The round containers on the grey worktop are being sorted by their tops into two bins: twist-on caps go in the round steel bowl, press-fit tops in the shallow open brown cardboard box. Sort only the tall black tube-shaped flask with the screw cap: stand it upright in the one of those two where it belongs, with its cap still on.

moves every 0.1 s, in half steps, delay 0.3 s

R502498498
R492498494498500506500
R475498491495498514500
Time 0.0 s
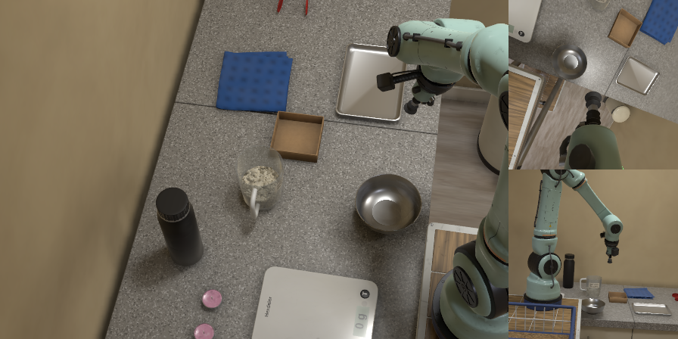C558 R554812472472596508455480587040e577704398

R459496486493498518500
R445496481493498520500
R428496474491498523500
R414494471491498523500
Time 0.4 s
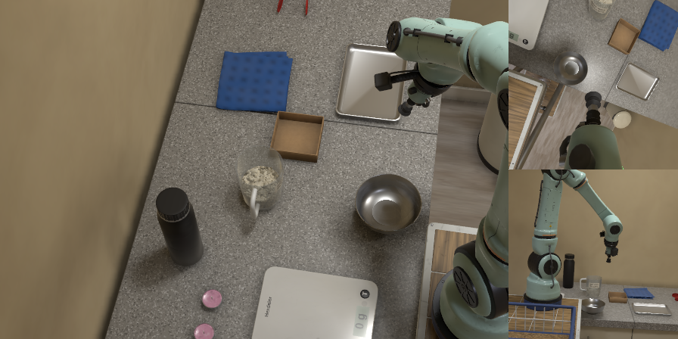C558 R550812471466594505456480588040e577705398

R406494469493498522500
R404496470493498522500
R404496470491498521500
R404496468491498521500
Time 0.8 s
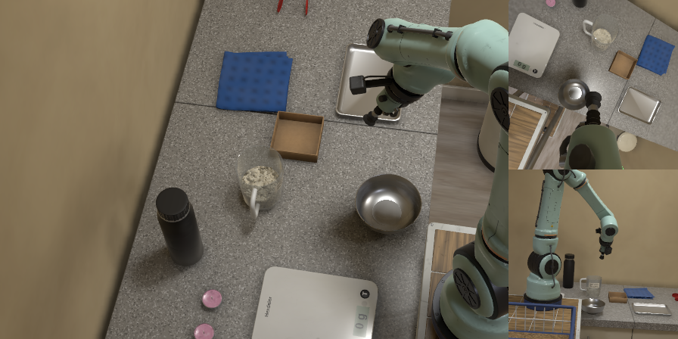C558 R532811466451587499458478588040e575705400

R404498468495498516500
R404500470498500508500
R404500468
R404500468
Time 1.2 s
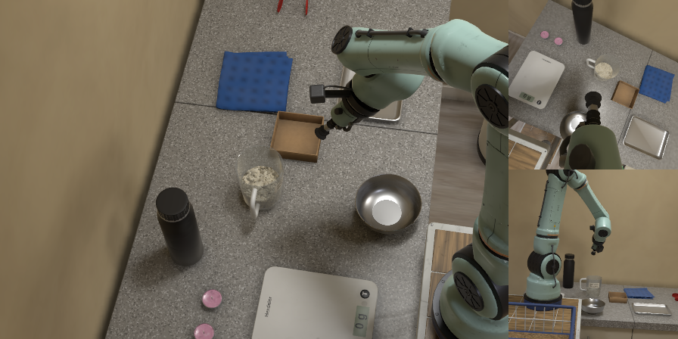C558 R510811459439579493461477589040e571706404

R406502467502500492500
R408504469503500478500
R404506468504500468500
R402508468504500466500
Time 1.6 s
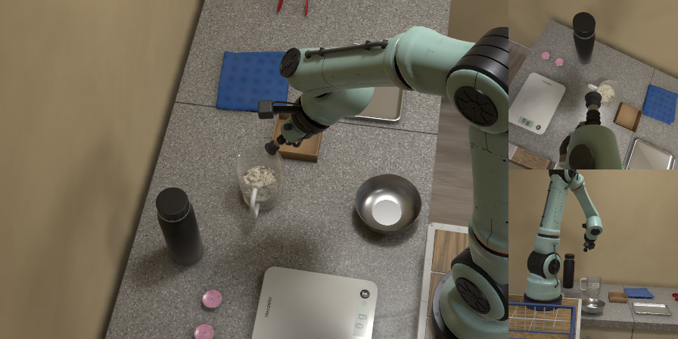C558 R489812453438578493461477589040e564707408

R406510469506500466500
R410514471506502466500
R422516472506502466500
R439514480506500466500
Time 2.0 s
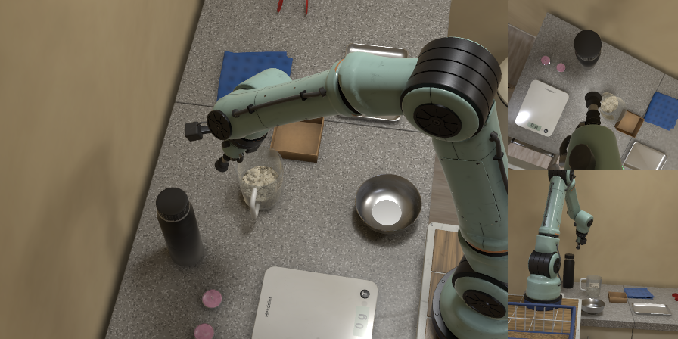C558 R467814446459591494455485588040e550710407

R455512485506500466500
R469510488504502466500e438538500
R484506493503500476500
R496502498501500490500
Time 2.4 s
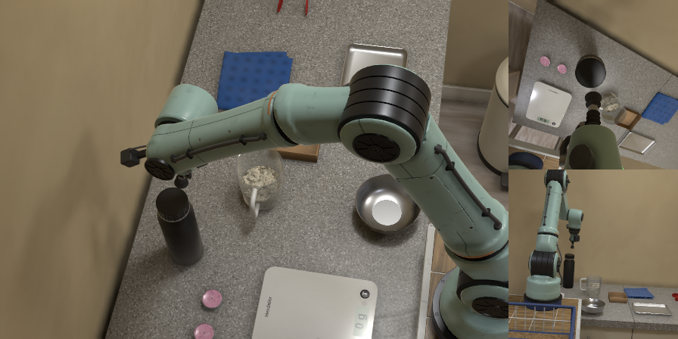C558 R450817441485599498453494588040e530718404

hold
R502498498
hold
hold
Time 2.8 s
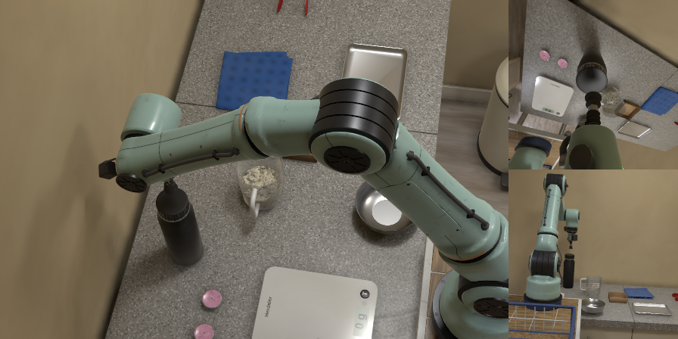C558 R447819440500600500453500588040e521723404

hold
R504496500
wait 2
R502502498
R500518494
R498534492500500500460
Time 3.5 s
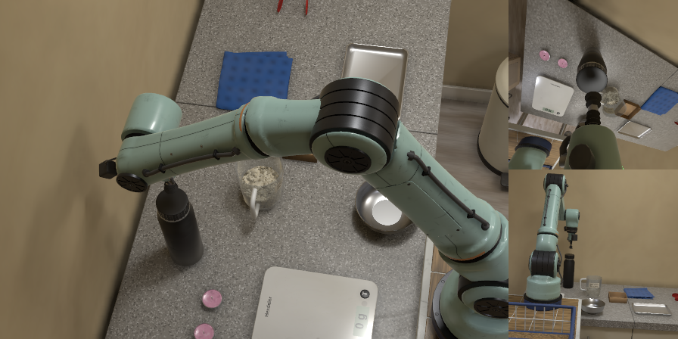C558 R447818440500600500453500588040e521723404

R498536494
R500530498
R502522498
R502514498
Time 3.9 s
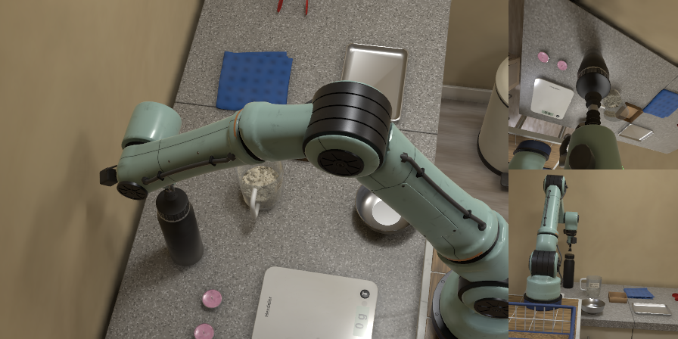C558 R446824439500600500453500588040e519725404

hold
R502502500
hold
hold
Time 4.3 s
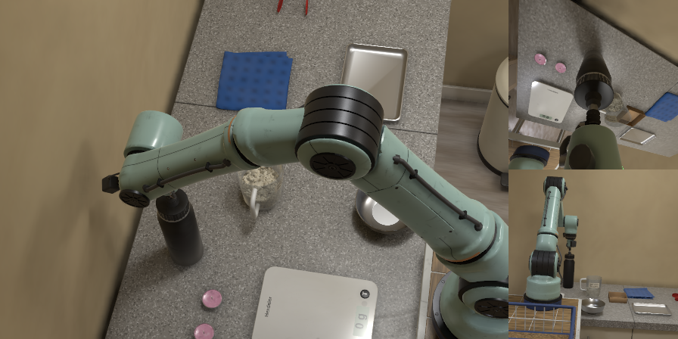C558 R446828439500600500453500588000e517727404

R500490500
R500478500
R502458500
R502442500
R502438498
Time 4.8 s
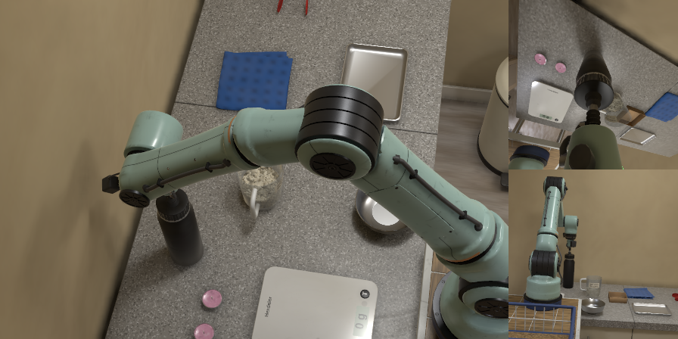C558 R446828439500600500453500588000e517727404

R502446498
R502466500
hold
hold
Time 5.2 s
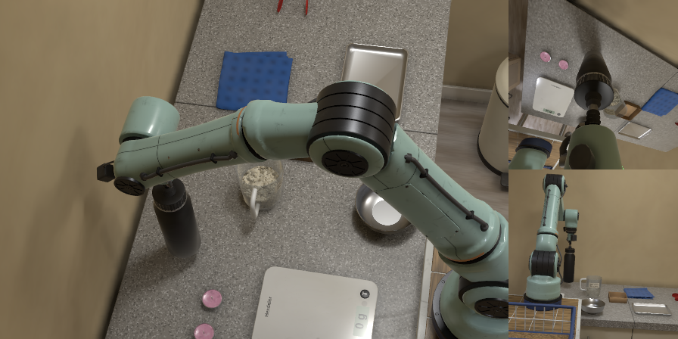C558 R446818439500600500453500588000e521723403

hold
R502478500
R506456500
R518440501
R530432504
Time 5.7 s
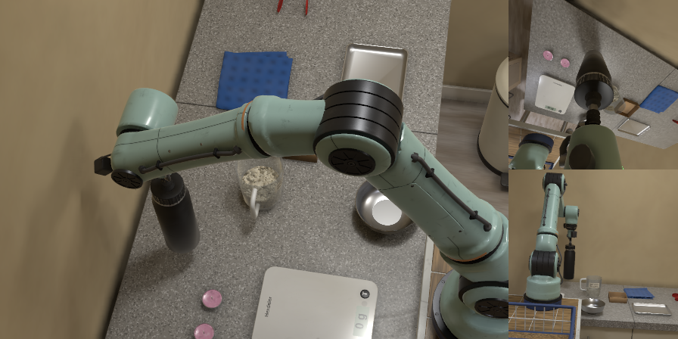C558 R446814439500600500453500588000e522722403

R553430509
R573438512
R589454515
R595470516
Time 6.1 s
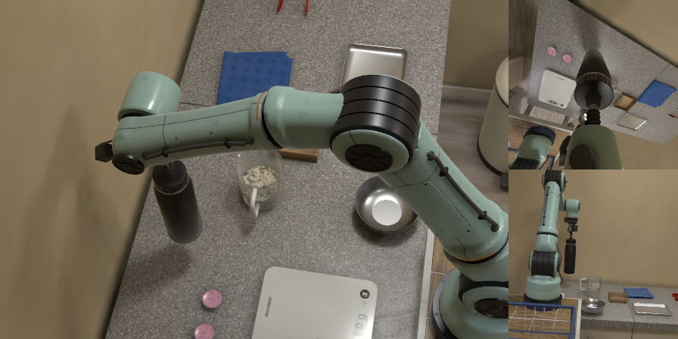C558 R450802439500600500453500588000e529718402

R597482516
R599490516
R599494516
R599494516
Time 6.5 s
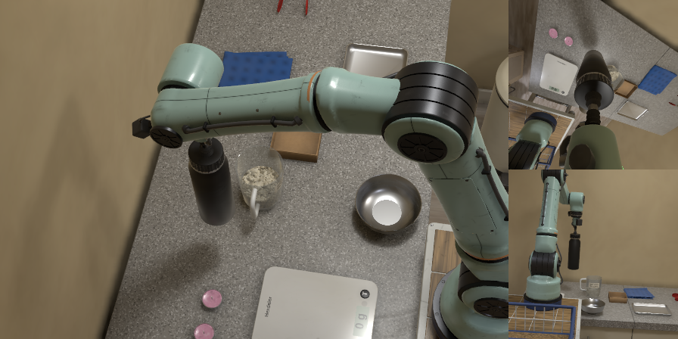C558 R468792443499600500453500588000e545711400

R601496516
R601496516
R599496516
R599498518
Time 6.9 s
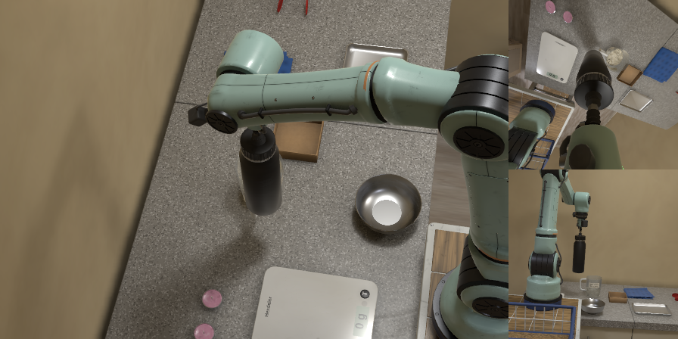C558 R490791446499600500453500588000e562706397

R599500516
R599502516
R597508516
R595518516
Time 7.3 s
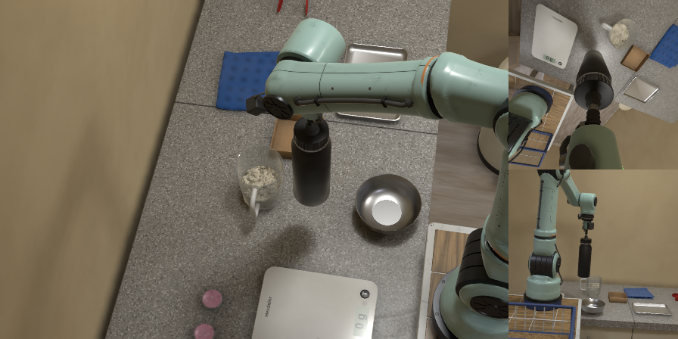C558 R512792450499600500453500588000e577704393

R587534515
R577548514
R557554509
R534554504
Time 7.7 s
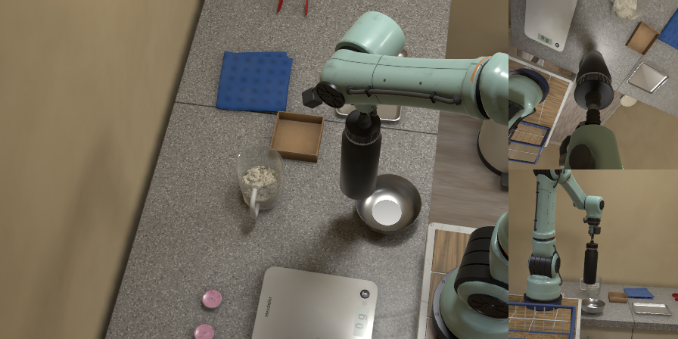C558 R533794454499600500453500588000e589705389

R516544501
R506532500
R502516500
hold
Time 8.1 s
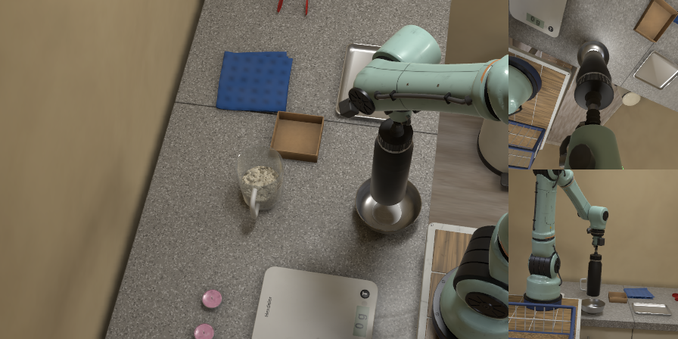C558 R546806456500600500453500588000e588705390

hold
hold
hold
hold
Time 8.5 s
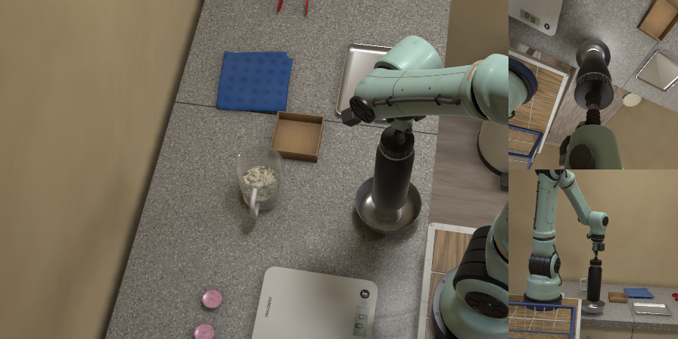C558 R547811456500600500453500588000e584704392

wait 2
R500512500
R500528500
R500540498
R500546498
R502540500
R502528500
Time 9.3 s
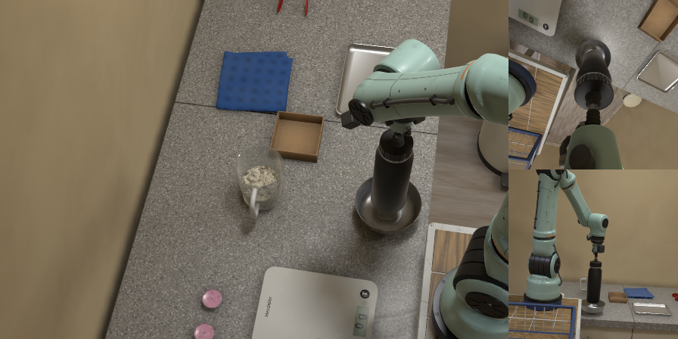C558 R546815456500600500453500588000e581704394

R502520500
R502514500
R502508498
R502504498
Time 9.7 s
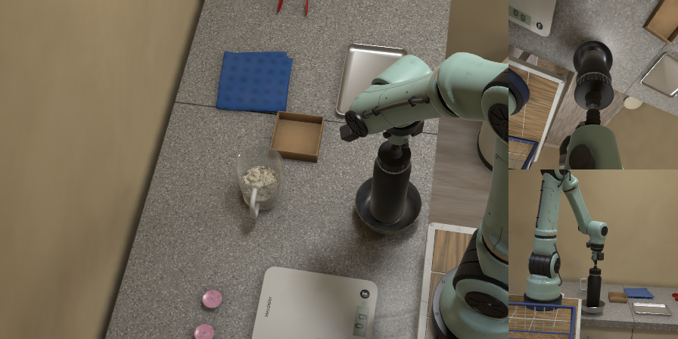C558 R546824456500600500453500588000e573705399

hold
hold
hold
hold
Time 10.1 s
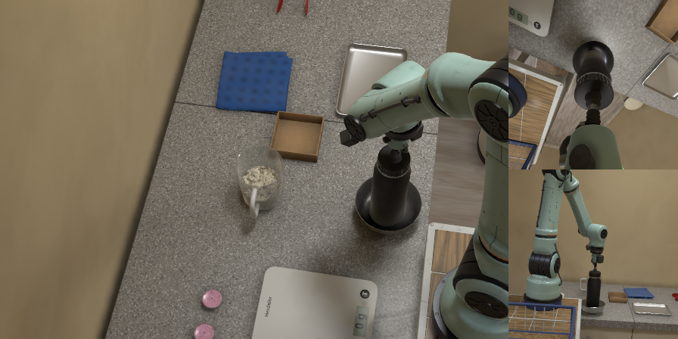C558 R546827456500600500453500588000e570705400

R500500500500500500530
hold
hold
hold
hold
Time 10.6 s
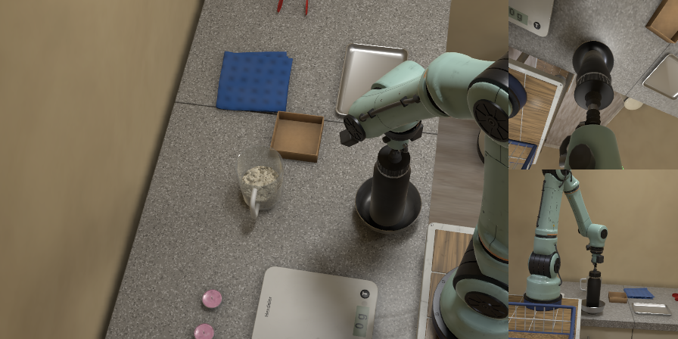C558 R546827456500600500453500588000e569705400

hold
R502492498
R504480498
R502468498502500508500
R500458498503500522500
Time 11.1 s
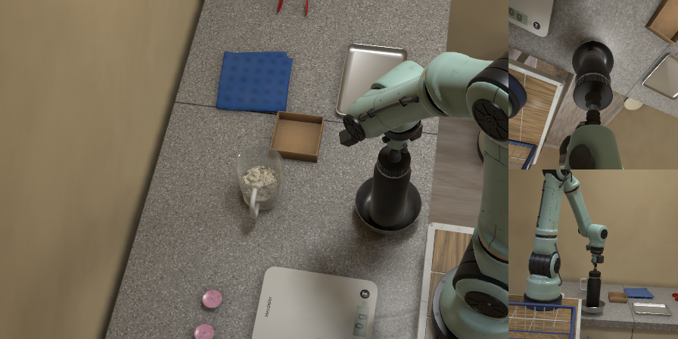C558 R546827456500600500453500588040e569705400

R500450500504500532500
R500444500504500536500
R498440498502500536500
R496438498502500536500
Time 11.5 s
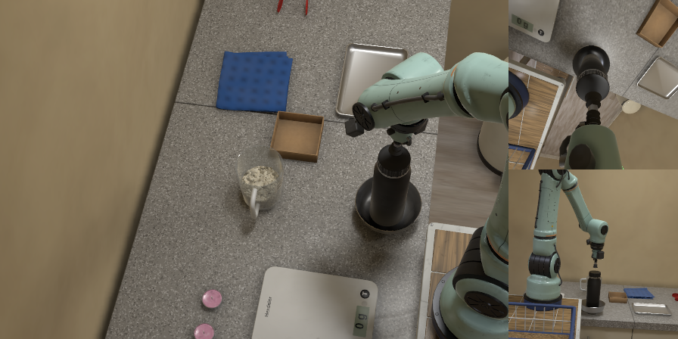C558 R546819456489599502453493588040e578704396

R494442500504500534500
R494450500504500534500e559512477
R496460500504500536500
R496470500504500536500
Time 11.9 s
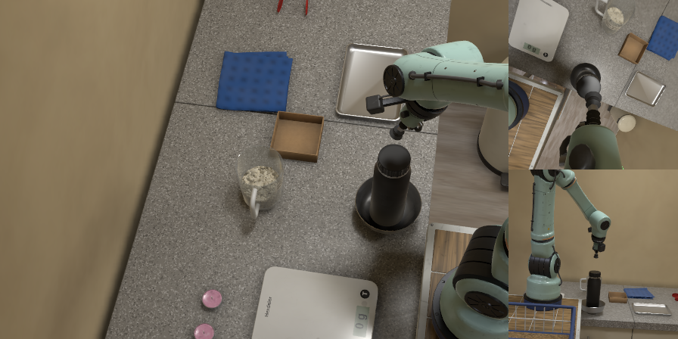C558 R545806456462593504457478588040e596705387

R498480500504500528500
hold
hold
hold
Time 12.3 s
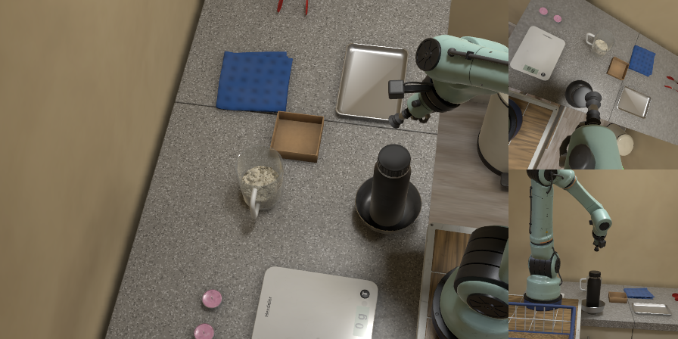C558 R544798457440580507465465587040e609709384

hold
hold
hold
hold
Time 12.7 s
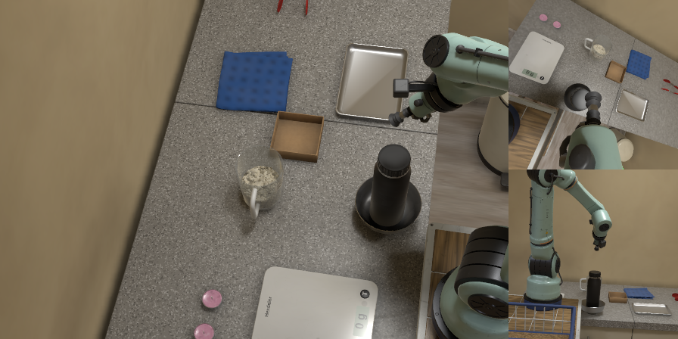C558 R544798457438578508466464587040e612710384

hold
hold
hold
hold
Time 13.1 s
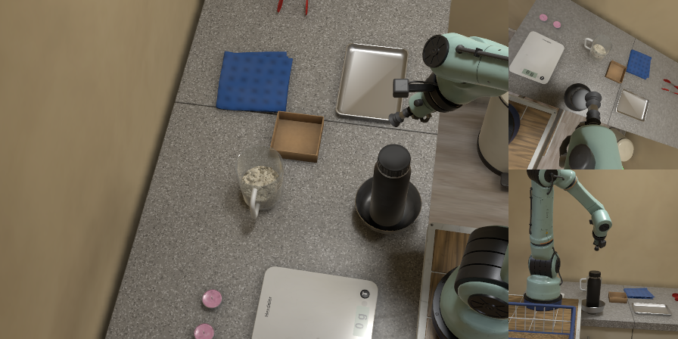C558 R544798457438578508466464587040e612710384

done
